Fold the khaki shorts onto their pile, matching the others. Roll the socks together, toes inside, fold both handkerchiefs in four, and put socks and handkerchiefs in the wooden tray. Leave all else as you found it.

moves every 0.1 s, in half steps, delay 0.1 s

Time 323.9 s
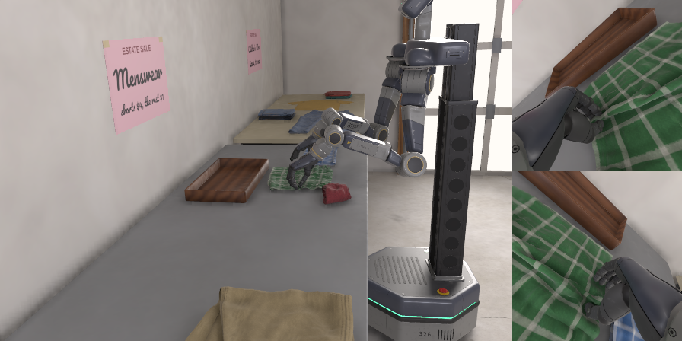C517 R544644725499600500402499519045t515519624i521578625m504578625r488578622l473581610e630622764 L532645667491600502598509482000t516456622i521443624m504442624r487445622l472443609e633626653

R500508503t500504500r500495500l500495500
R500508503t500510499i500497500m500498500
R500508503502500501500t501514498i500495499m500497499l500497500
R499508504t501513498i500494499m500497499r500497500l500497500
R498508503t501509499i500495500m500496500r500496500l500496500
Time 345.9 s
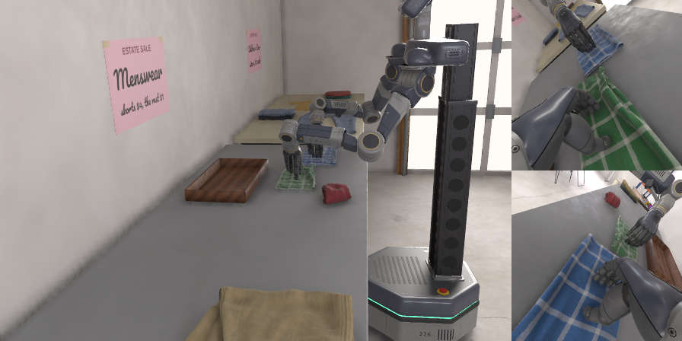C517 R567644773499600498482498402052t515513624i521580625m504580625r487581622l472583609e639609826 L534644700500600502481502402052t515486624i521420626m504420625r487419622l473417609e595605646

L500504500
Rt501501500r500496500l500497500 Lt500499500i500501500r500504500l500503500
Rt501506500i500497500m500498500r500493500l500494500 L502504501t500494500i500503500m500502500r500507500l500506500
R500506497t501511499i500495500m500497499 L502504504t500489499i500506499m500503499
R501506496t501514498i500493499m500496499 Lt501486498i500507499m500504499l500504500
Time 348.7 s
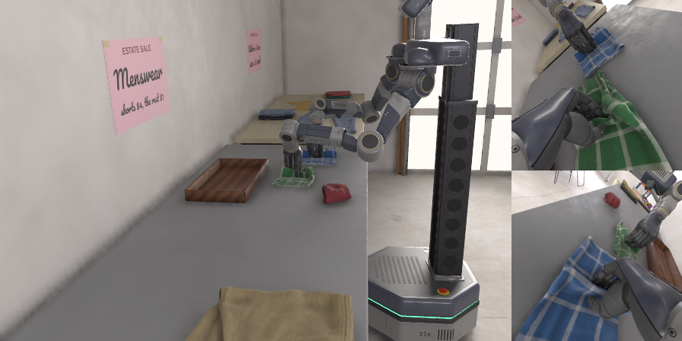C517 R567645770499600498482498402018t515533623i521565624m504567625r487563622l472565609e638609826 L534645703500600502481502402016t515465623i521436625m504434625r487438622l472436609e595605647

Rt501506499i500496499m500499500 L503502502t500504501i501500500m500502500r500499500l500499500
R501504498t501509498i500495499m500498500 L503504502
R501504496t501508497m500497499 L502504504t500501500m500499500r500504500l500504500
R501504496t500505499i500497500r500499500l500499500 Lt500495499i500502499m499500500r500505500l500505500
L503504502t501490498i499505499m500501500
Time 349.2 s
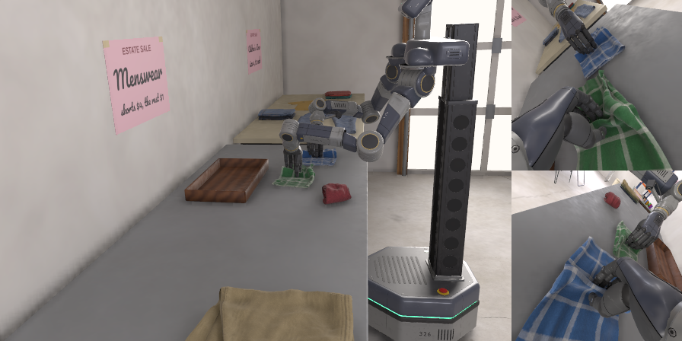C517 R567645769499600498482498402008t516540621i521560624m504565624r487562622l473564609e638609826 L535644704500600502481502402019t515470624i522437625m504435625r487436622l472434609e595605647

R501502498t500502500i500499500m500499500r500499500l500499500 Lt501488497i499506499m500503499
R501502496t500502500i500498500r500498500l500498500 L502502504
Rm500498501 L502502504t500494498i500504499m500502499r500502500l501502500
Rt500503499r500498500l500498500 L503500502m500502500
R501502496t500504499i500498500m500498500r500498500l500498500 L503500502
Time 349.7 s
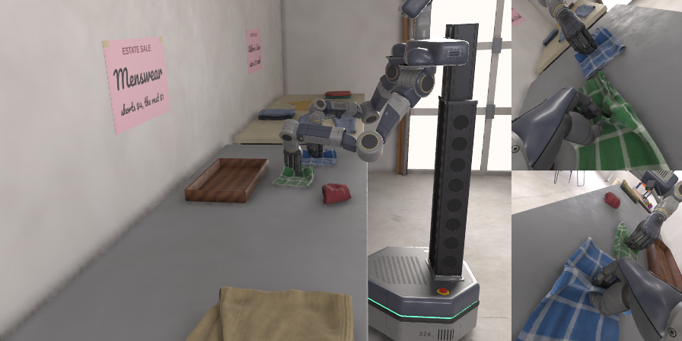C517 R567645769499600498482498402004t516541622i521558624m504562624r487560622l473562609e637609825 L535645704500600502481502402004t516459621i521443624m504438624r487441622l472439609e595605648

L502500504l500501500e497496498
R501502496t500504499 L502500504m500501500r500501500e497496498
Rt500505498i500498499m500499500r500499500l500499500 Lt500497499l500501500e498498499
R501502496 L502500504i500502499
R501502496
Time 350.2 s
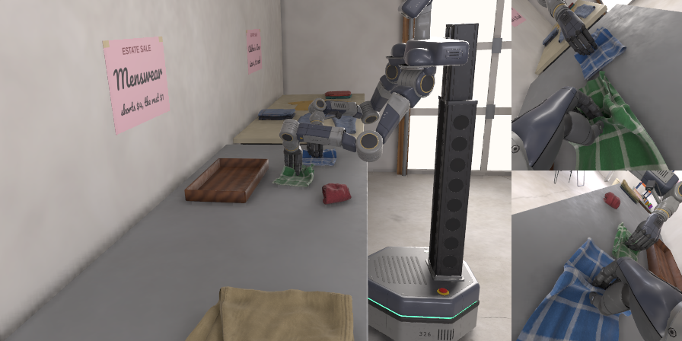C517 R566645768499600498482498402003t516541622i521557624m504560624r487558622l473560609e637609825 L535645705500600502481502402002t516458621i521443624m504440624r487443622l473441609e594605647

R501502496 L502500504i500503500
hold
Lt500496499r500501500
R501502498 Lm500501500l500501500
hold
Li500503499r500501500
Lt501495499m500501500l500501500
hold
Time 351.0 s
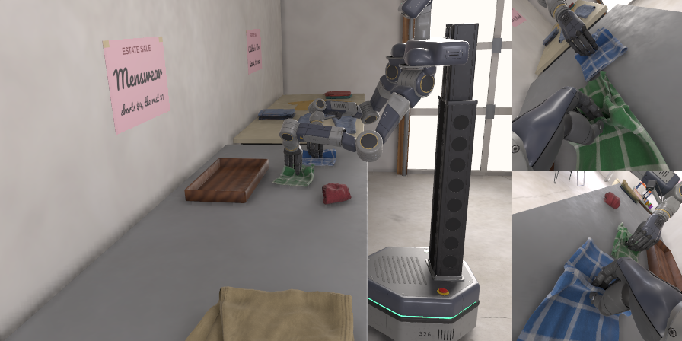C517 R566645767499600498482498402002t516542622i521557624m504560624r487557622l473559609e636609825 L535645706500600502481502402000t516458622i521444624m504441624r487444622l473442609e594605647

Lm500501500
Li499504499m500502500r500501500l500501500
hold
R501500498 Lr500501500
R501496498 L503496500t501494498i500505498r500501500l500501500
R501490498 L503490500
R503480500 L500480500
R503472500t501504499 L500472500
R502468501 L503468500
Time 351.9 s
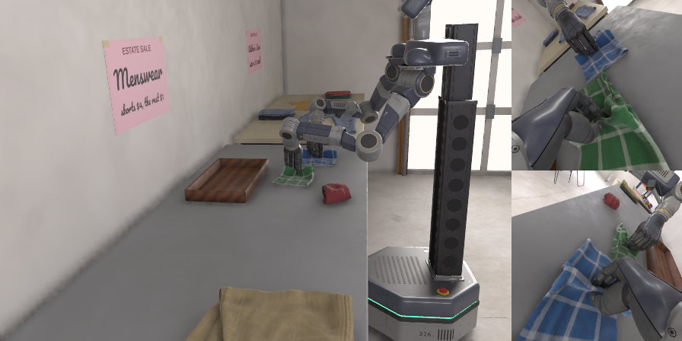C517 R566643767500600498482498402002t515542621i521558624m504560624r487557622l473559609e636609825 L535643706500600502481502402000t516457622i521443625m504442624r487446622l472444609e594604647

R502468501 L503466500
R501468498 L502466501
R501468498 L503468500
R503470500e490484510 L503472500
R503476500e491486508 L503476500
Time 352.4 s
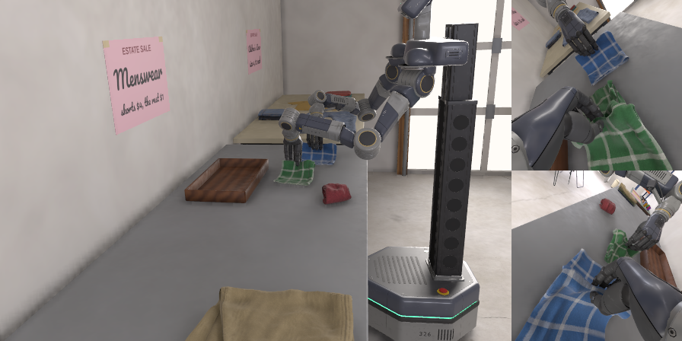C517 R566634767500600498482498402001t515542622i521558624m504560624r487557622l473559609e633606827 L535634706500600502481502402000t516457622i521443625m504442624r487446622l472444609e592602646

R503484500e494492505 L503484500
R500490500 L500490500
hold
R503500500
L503500500
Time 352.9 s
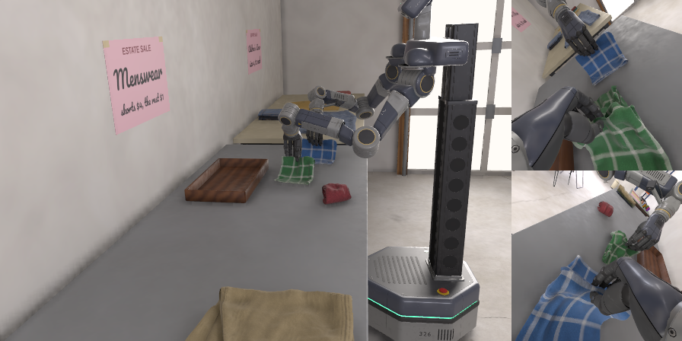C517 R566630767499600498482498402001t515542622i521558624m504560624r487557622l473559609e632604829 L535630706500600502481502402000t516457622i521443625m504442624r487446622l472444609e591601646

hold
hold
hold
L501500498
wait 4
R502494501 L503494500
R502486501 L503488500
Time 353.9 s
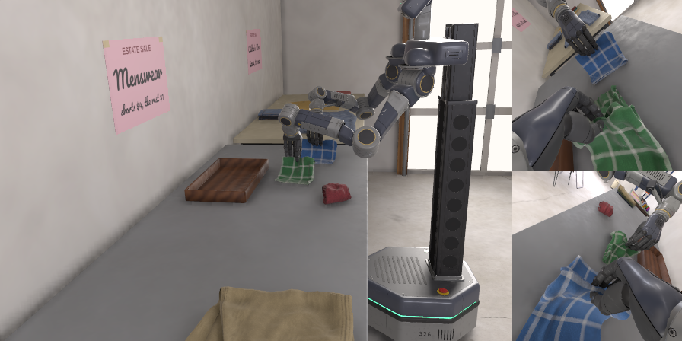C517 R566630767500600498482498402001t515542622i521558624m504560624r487557622l473559609e632604829 L535630706500600502481502402000t516457622i521443625m504442624r487446622l472444609e591601646

R501476498 L503478500
R501466498500502500500 L502468501503498500500
R502458501 L502458501
R502454501499502502500 L503454500500498500500e486478492
R500452500497502500500 L502454501
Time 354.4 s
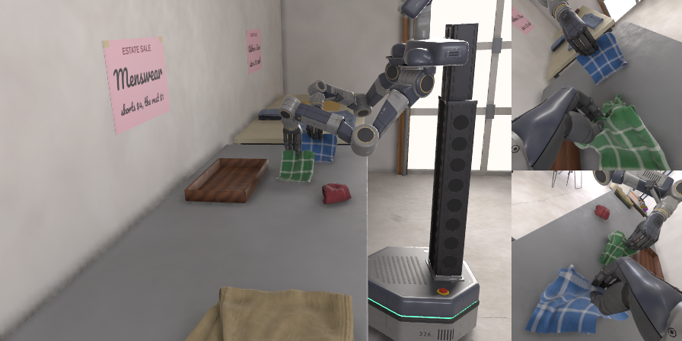C517 R566622767499600498481498402001t515542622i521558624m504560624r487557622l473559609e630601830 L535622706501600503482503402000t516457622i521443625m504442624r487446622l472444609e590599645

R500454500498504499500 L500454500500496500500
R500458500500508500500 L500456500502492501500
R499462502499514502500e496482509 L502462501503490500500
R495468504496520502500r500499500l500499500 L502468501503484500500
R492474504496524502500 L499474502503478500500
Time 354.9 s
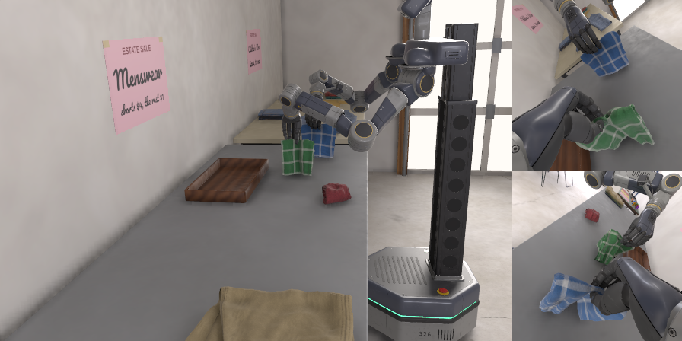C517 R565609768498600496470495405001t515542622i521558624m504560624r487557622l473559609e627596832 L535610706500600504492504400000t516457622i521443625m504442624r487446622l472444609e587594644

R486478505498524503500 L496478502504476501500
R484480505498526503500 L495480504503474502500
R481482506497526500500 L495482506502474501500
R480482507497526500500 L495482506503476500500
R477484508498526503500t501504499 L494484505504476501500
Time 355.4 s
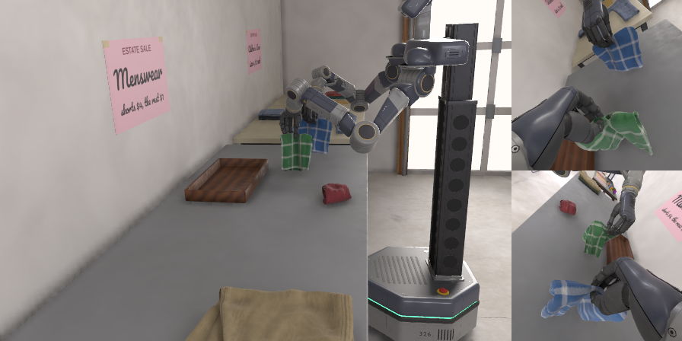C517 R560604769496600494450493414001t515542622i521558624m504560624r487556622l473558609e627595833 L533605708498600507513507401000t516457622i521443625m504442624r487446622l472444609e589595643

R477484508498524503500 L492484507504476501500
R478486506498524503500i500496500 L492486507503476502500
R478488506498526503500m500499500e495492504 L492488507503476502500e504500495
R478490506496526502500t501505498 L494488505504474501500
R480492507496526502500i499495498m500498500r500499500l500499500 L494488505503474500500
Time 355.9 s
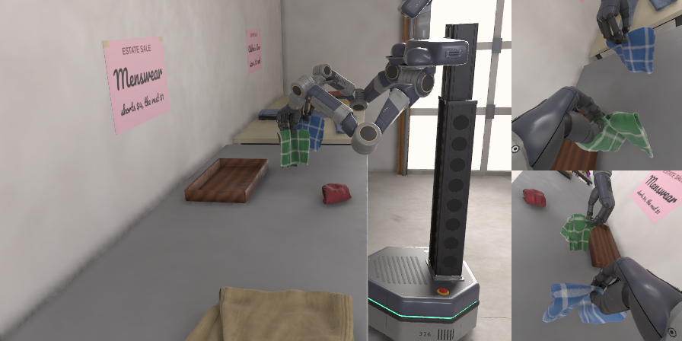C517 R553601771492599493428489431001t515543622i521558625m504559624r487556622l473558609e626594834 L530601710495599510539511409000t516457622i521443625m504442624r487446622l472444609e590597642

R482492504498526503500 L492492507502476501500
R482492504500526503500 L494494508503476502500
R482494504500524503500 L495494506503476502500
R485494504499524504500 L496494505500476503500
R485494504499526504500 L495492506500476503500
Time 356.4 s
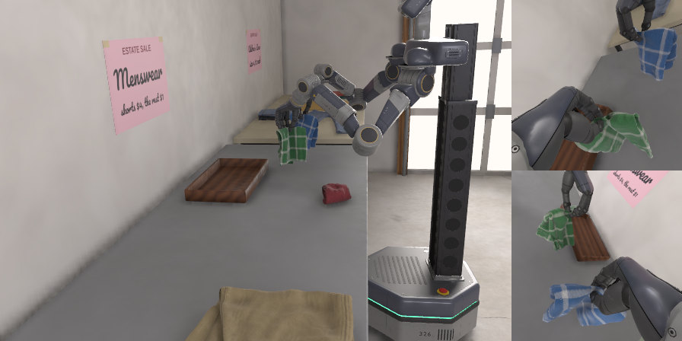C517 R547599773487599494414486451001t515543622i521558624m504559624r487556622l473557609e625594833 L528599711492599510559513421000t516457622i521443625m504442624r487446622l472444609e591598643

R485494504500526503500 L495492506502476504500
R485494504500526503500e485490497 L495494506503476502500
R485494504500526503500 L495496506502476501500
R485494504500526503500 L495496506500474503500
R485496504500526503500 L495494506500474503500
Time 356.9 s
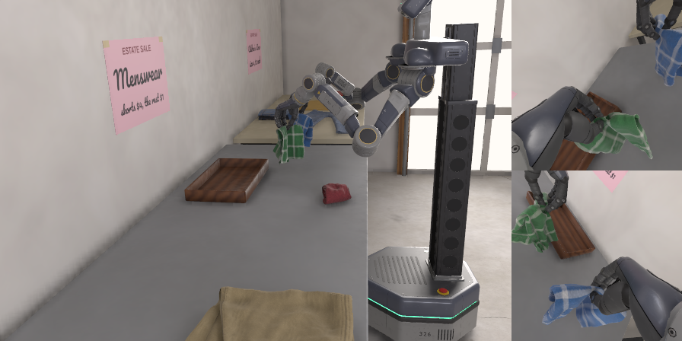C517 R542598774484599497405484474000t515543622i521557624m504559624r487555622l473557609e621592831 L525598713487599510576516437000t515457622i521443625m504442624r487446622l472444609e591599645

R485496504498524503500 L494494508502476501500
R485496504498524503500 L494496508500476503500
R485496504500526503500 L497496508502476504500e491496508
R483496503500526503500 L495496506503476502500
R483498503500526503500 L495496506502476501500
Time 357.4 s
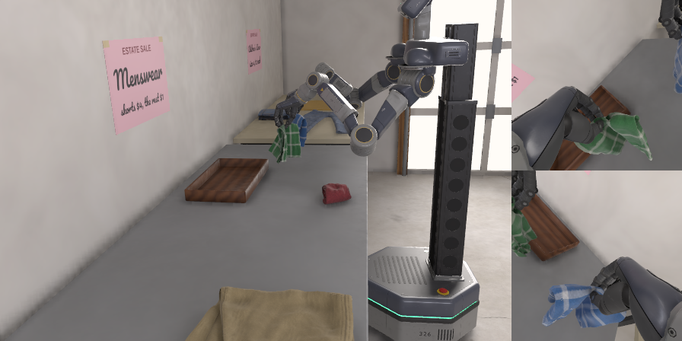C517 R537597775481598500402481496000t515543622i521557624m504559624r487555622l473557609e617592828 L523597715483598508588519455000t515457622i521443625m504442624r487446622l472444609e589599647

R485498504500526503500 L494498508500476503500
R488498503500522503500e481490489 L495498506500478503500
R490498503500518503500e484490491 L496498505500482503500
R494498501499514502500e489494492 L498498503500486503500
R498498499499508502500 L500498503500492500500
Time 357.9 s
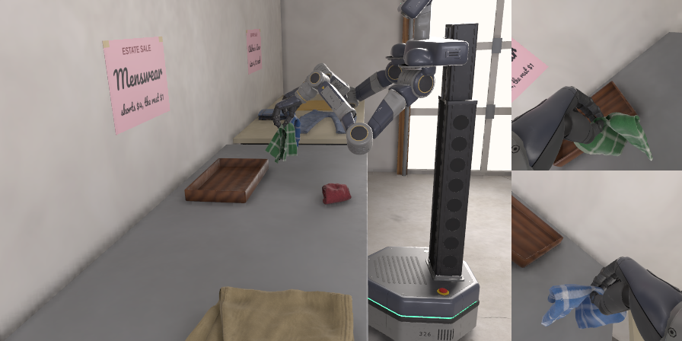C517 R533597776480598504404479517000t515543622i521557624m504559624r487555622l473557609e612590825 L521597717480598505594521474000t515457622i521443625m504442624r487446622l472444609e587599651

R500498500502504501500 L502500501500496500500
hold
R502498501500500500500
hold
R503500500
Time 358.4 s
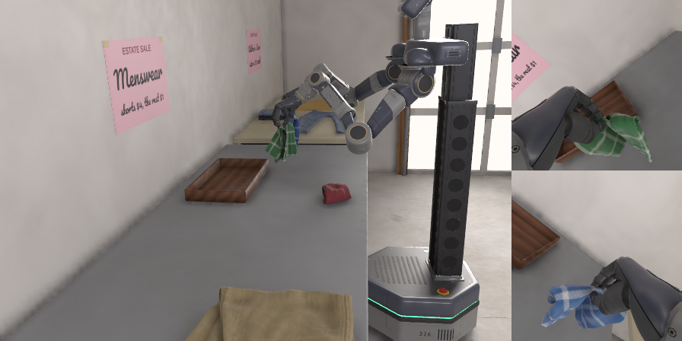C517 R532597776479598505404479519000t515543622i521557624m504559624r487555622l473557609e611589824 L521597717480598505595521477000t515457622i521443625m504442624r487446622l472444609e586599652

hold
hold
hold
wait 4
R507500498 L508500499
R514500495 L514500498
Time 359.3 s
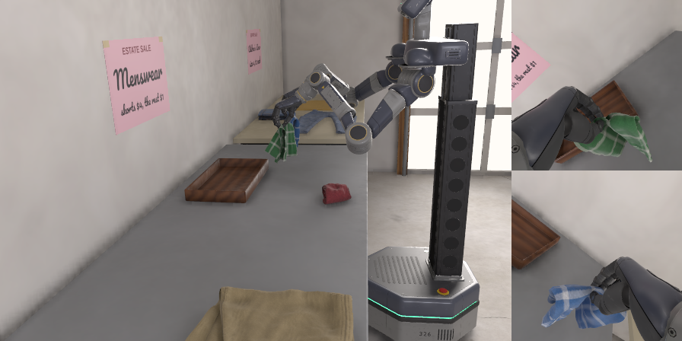C517 R533597776479598505404479519000t515543622i521557624m504559624r487555622l473557609e611589824 L521597717480598505595521477000t515457622i521443625m504442624r487446622l472444609e586599652

R528502493 L525504496
R537506490 L536506495
R544508488 L543508492
R551510485 L549510491
R552510484500502500500e512514501 L550510492500498500500
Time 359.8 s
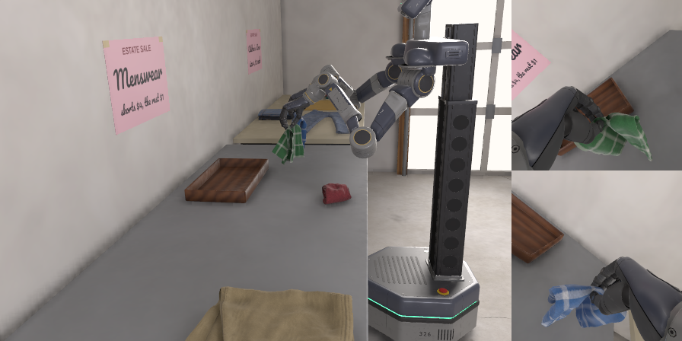C517 R542599774479598504404479519000t515543622i521557624m504559624r487555622l473557609e614593824 L530599716479598505595521477000t515457622i521443625m504442624r487446622l472444609e590602651

R551510485e512510501 L550510492
R552510486e513514499 L550510492
R552510484e510514497 L550510492
R548510486 L548508493
R540508490 L539508494501498498500e516510495
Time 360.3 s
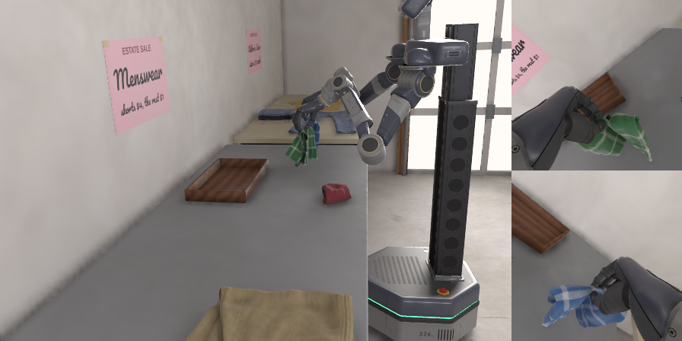C517 R556602769479598505405478520000t515543622i521557624m504559624r487555622l473557609e617597824 L544602714479598505595521478000t515457622i521443625m504442624r487446622l472444609e597609650

R528504493 L528506496
R516502495501502498500 L515502496
R508502496 L508500499498500499500
hold
hold
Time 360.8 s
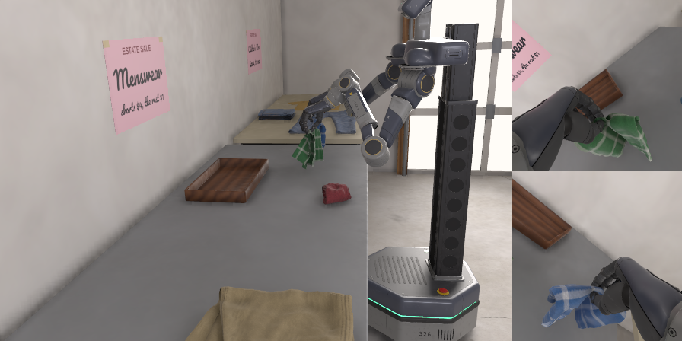C517 R561603768480598505405479521000t515543622i521557624m504559624r487555622l473557609e618599823 L549603713480598505596521479000t515457622i521443625m504442624r487446622l472444609e600611649

hold
hold
B502504500
B506513499
B511524499
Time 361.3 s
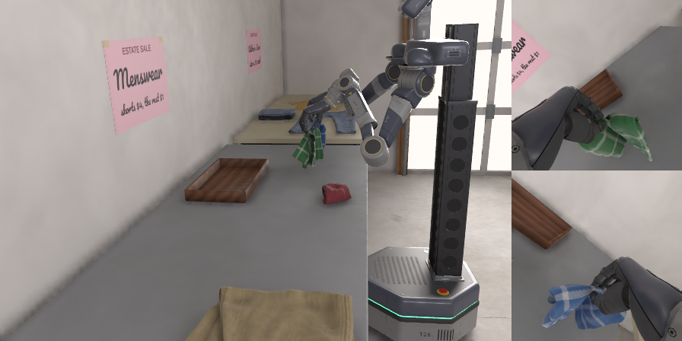C517 R560603767479598505405479521000t515543622i521557624m504559624r487555622l473557609e617599821 L548602712480598504595521479000t515457622i521443625m504442624r487446622l472444609e598611647

B516533499
B520541499
R501498496500500500500 B523548499
R503498500 B525554498
B527556498
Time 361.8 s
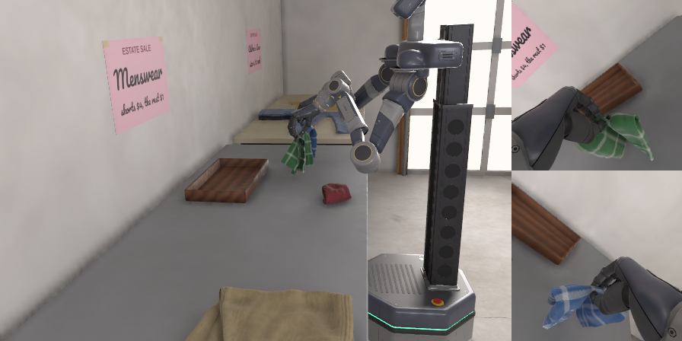C517 R546603748480598505405479521000t515543622i521557624m504559624r487555622l473557609e606599805 L534603693480598504595520478000t515457622i521443625m504442624r487446622l472444609e587611631

B527557498
B527556498
B526554498
B523549499
B520542499
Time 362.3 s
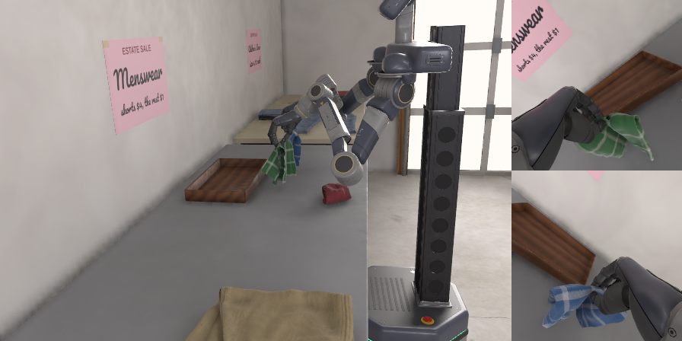C517 R526603720480598505405479522000t515543622i521557624m504559624r487555622l473557609e587599777 L514603665480598505595520478000t515457622i521443625m504442624r487446622l472444609e566610603

L505498504 B517534499
B512525499
B507515499
hold
hold
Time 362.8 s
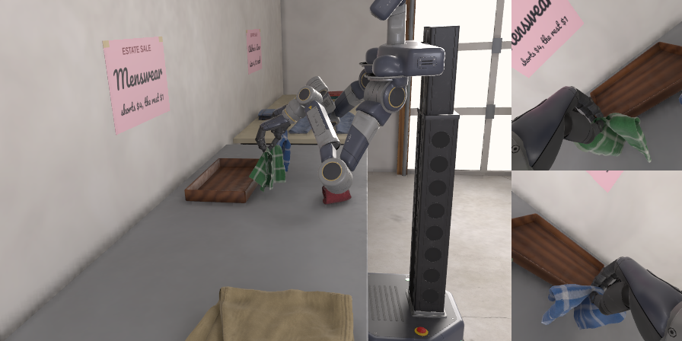C517 R517603707480598506405479523000t515543622i521557624m504559624r487555622l473557609e576599762 L504603652480598505595520477000t515457622i521443625m504442624r487446622l472444609e554611588

hold
hold
hold
hold
hold
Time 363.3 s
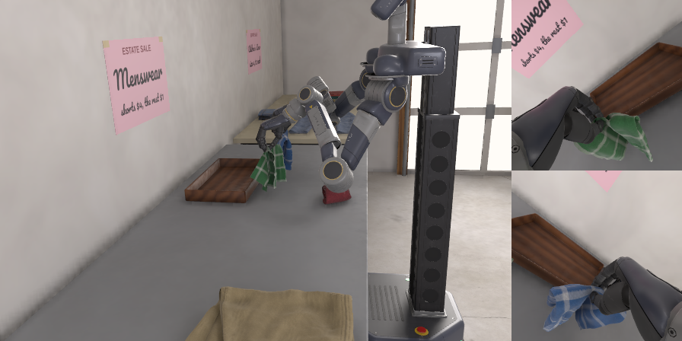C517 R517603707480598505405479523000t515543622i521557624m504559624r487555622l473557609e576599762 L505603653480598505595520477000t515457622i521443625m504442624r487446622l472444609e554611588

hold
hold
hold
hold
hold
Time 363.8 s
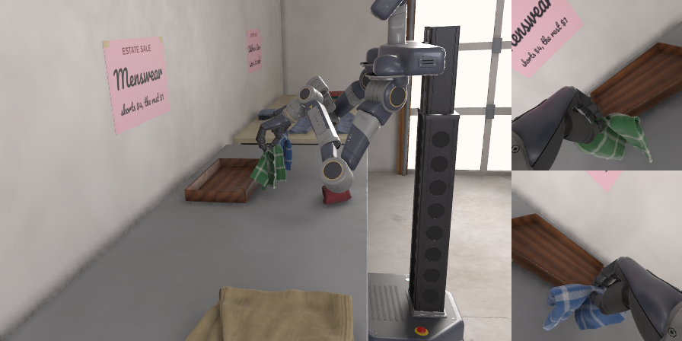C517 R517603708480598505405479523000t515543622i521557624m504559624r487555622l473557609e576599762 L505603653480598505595520477000t515457622i521443625m504442624r487446622l472444609e554611588

hold
hold
hold
hold
hold
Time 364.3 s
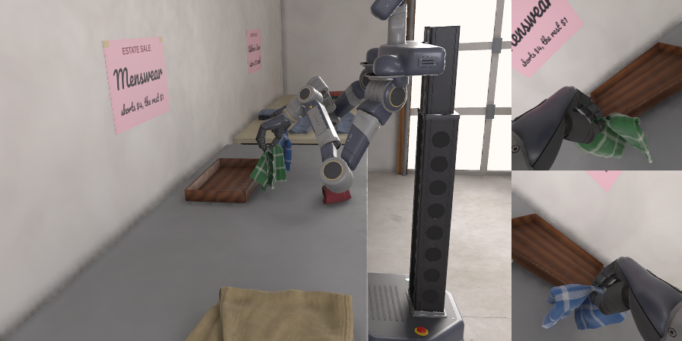C517 R517603708480598505405479523000t515543622i521557624m504559624r487555622l473557609e576599762 L505603653480598505595520477000t515457622i521443625m504442624r487446622l472444609e554611588

hold
hold
hold
hold
hold
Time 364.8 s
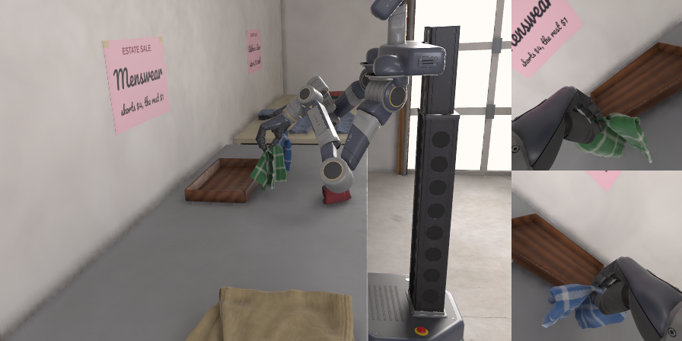C517 R517603708480598505405479523000t515543622i521557624m504559624r487555622l473557609e576599762 L505603653480598505595520477000t515457622i521443625m504442624r487446622l472444609e554611588

hold
hold
hold
hold
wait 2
R501504498 L500502500
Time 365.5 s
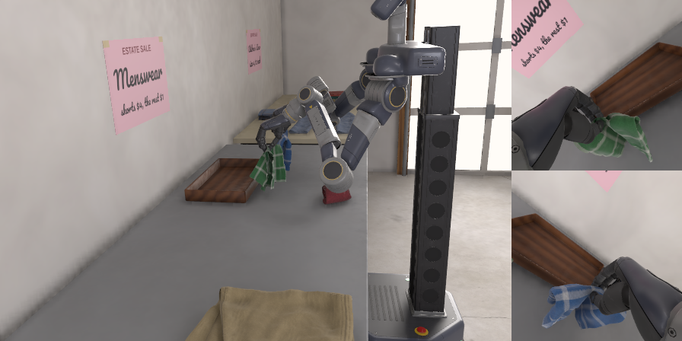C517 R517603708480598505405479523000t515543622i521557624m504559624r487555622l473557609e576599762 L505603653480598505595520477000t515457622i521443625m504442624r487446622l472444609e554611588

R500508500 L500508500
R499516502500500497500 L499518502500500497500
R496522502498500496500 L495524504
R489528504498502496500 L486526505498500496500
R482528504499502494500 L481526506499500494500
